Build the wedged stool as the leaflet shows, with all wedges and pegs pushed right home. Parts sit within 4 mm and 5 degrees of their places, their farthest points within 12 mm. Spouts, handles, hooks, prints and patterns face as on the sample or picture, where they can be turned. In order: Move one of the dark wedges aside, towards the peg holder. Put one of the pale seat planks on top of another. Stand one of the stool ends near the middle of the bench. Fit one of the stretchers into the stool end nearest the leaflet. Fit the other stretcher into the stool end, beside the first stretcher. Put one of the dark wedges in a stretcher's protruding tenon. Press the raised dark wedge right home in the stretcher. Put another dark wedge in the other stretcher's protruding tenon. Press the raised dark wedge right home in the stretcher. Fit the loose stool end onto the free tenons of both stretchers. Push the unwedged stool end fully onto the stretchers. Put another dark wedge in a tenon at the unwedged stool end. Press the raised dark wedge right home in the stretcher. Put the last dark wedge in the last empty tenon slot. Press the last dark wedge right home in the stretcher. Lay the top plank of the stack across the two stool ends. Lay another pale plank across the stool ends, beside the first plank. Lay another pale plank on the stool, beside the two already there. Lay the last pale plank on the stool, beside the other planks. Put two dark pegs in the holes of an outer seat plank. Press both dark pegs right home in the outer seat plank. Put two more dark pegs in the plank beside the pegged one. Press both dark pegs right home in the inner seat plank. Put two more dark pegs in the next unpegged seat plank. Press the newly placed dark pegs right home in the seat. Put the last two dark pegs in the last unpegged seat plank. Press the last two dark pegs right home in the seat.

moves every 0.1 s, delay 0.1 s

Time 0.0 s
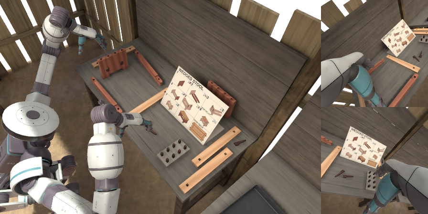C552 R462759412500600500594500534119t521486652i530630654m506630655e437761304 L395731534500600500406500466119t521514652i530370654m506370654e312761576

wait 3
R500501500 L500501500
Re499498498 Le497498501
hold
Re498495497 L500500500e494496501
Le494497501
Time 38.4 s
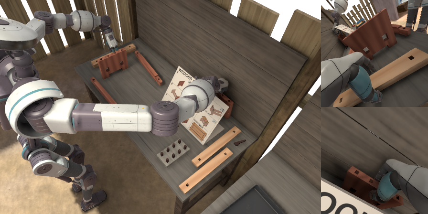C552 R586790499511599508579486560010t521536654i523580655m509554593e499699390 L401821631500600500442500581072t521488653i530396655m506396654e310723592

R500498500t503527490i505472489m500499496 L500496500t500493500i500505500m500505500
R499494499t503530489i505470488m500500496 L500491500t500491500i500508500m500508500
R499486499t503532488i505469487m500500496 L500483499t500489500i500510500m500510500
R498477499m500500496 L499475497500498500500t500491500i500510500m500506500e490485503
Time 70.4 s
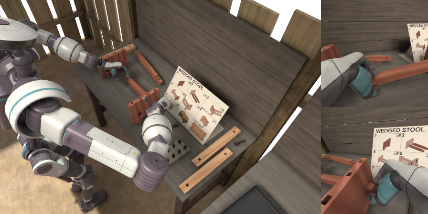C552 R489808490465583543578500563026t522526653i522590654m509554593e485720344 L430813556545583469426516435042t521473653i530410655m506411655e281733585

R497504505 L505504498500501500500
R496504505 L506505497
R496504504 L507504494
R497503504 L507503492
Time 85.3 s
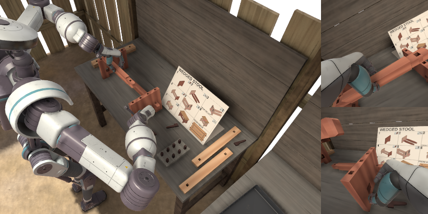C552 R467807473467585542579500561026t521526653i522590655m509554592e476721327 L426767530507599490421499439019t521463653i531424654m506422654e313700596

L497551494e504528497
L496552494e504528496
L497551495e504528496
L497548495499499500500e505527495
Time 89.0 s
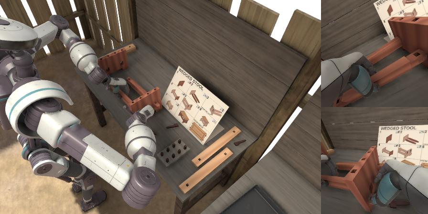C552 R466809474468585542579500561026t520526653i522590655m509554592e477722329 L430815518507599490422499437019t521463653i531424654m505422654e329730590

hold
Rt503499501 L502498497
L504498494
L506498491500500499500
L509497488t507459483m501515494
Rt504499500 L510497485
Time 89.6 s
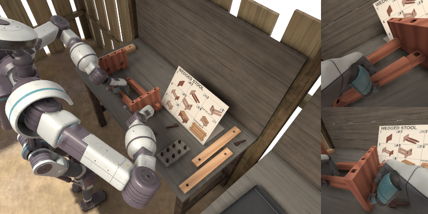C552 R466809474468585542579500561026t520526653i522590655m509554592e477722329 L431815517508599490423500437019t521463653i531424654m505422654e331731589

L511497484499500499500e518503495
R497502502 L511497485e518503495
R496503503 L511497486e517503495
R496504504i500500501 L509498487t507460483e516505495
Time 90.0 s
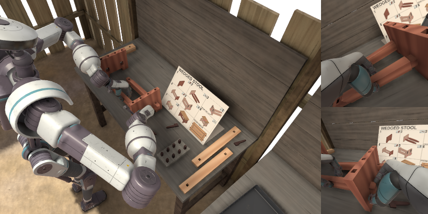C552 R466810474468585542579500561026t521526653i522590655m509554592e477722329 L435814512509599490423500436019t521463653i531424654m506422654e337732587

R497504505t503499501 L508497489e513503496
R496505505 L506497491t506461484i498525490e510503496
R495504505 L505497492e507501497
L504498493t507461484m501514494e505501498
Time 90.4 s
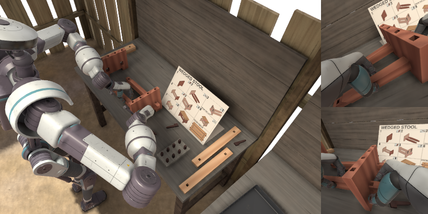C552 R466811475468585542580500561026t521526653i522590655m509554592e477723330 L437813508508599490423500436019t519463653i530423654m506422654e342734586

Rm499500501 Le504501499
Rt505499500i500500499
Rt505498500
Lt508462485i500524490m501513494
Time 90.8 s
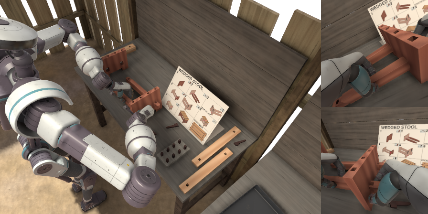C552 R466811475468585542579500561026t520527653i522591655m508554592e477723330 L438814508508599490423500436019t517462652i529423654m506422654e342734585

Rt506498501m500500502
R494504504i500499500
Lt509461484i501525490m500514494
hold
Rt506497501i500498500m500501503 Lt510460483i501526489
hold
Rt507497501
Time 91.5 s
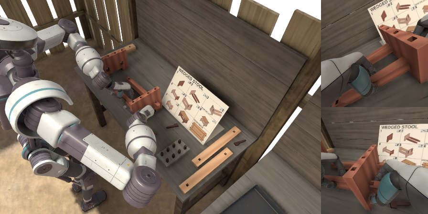C552 R466811475468585541579500561026t520527653i522591655m508554592e477723330 L438813508509599490423500436019t516462652i530423654m505422654e343734585

hold
Lt510461484i499525490
hold
Rt507496501i500497500
Rt507496500
Rt507495500
Rt507495500
Lt511462485
Rm500500503
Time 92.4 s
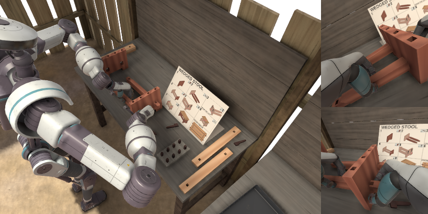C552 R466811475468585542579500561025t521526653i522589655m508554592e477723330 L438813508509599490423500436019t516462652i530423654m505422654e343734585

Rt507496501i500499499
Ri500500499
R496502503t507492501i500504499 L502499496499501499500t510462484i499524490
R499501500500500500500t507491501i500506500m500501504 L502499497
R501500498t506491501i499505501 L501499498
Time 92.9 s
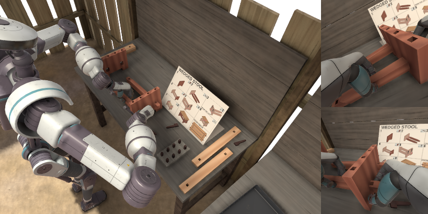C552 R466811475468585542579500561028t522524653i522591654m508554593e477723330 L438813508509599489423500436019t516462652i529423654m505422654e342734585

R503499497500500500500t505493501i499502501 L500500499500500500500t510461484i500525490
R503499497m500501500 L500501500t505479494i500513496m501507497
Rt501499500m500500498 Lt499500500i499500500m500501500
R500500499t495505500m500500497 Li500499500m500499500
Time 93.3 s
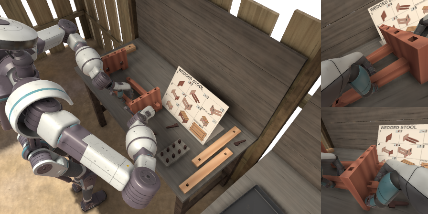C552 R467811473468585541579500561039t528515654i521595655m509555595e477722329 L438814508509599489423500436020t516463652i529423654m506422654e342735585

Rt494506499 Lt500500499
Lt500500499i500499500m500499500
hold
Lt501504500i500495500m500495500
Lt504508501i500492500m500492500
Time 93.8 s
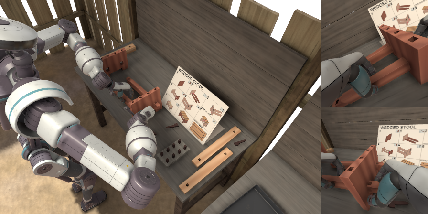C552 R467811473468585541579500561033t522521653i521594655m509555593e477722329 L438814508509599489423500436025t515465652i529421655m506420655e342734585

Lt505509501i501491500m500492500
Lt504505501i501495500
Lt502501500
hold
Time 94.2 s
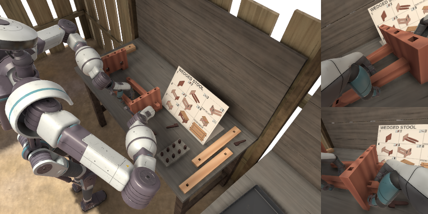C552 R467811473468585541579500561033t522522653i521594655m509555593e477722329 L438814508509599489423500436042t520474653i530411655m505411655e342734585

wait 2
R501497499
R502494498
R502489496
R503485495
